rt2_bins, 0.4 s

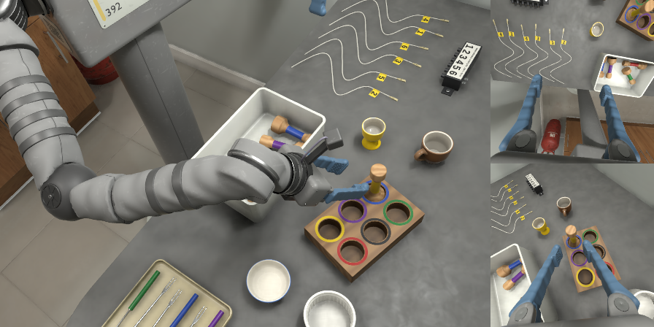R 641 43 150, 18 68 -71, 97 -25 0, 45. L 404 280 308, 0 0 -100, 15 -99 0, 124. Camera 898 -313 860, -49 29 -82, 67 73 -14

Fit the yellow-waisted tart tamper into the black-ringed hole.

0 133 145 110 128 128 126 162 128 128 128 128 128 128 0
